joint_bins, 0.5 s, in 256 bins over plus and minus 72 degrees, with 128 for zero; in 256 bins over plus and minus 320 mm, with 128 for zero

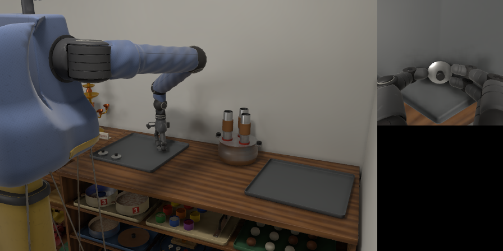R joints 85 14 -118 75 -61 2 111, 841 -25 15, 1 1 -100, 74 67 1, 45, tips 0 -36 161, 15 32 160, -15 31 160. Torso joints 815. Base. Camera -838 -1066 823, 84 43 -32, 46 -89 -1

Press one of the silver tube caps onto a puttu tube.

129 128 128 129 127 128 128 49 128 131 126 128 125 127 128 125 127 128 128 128 128
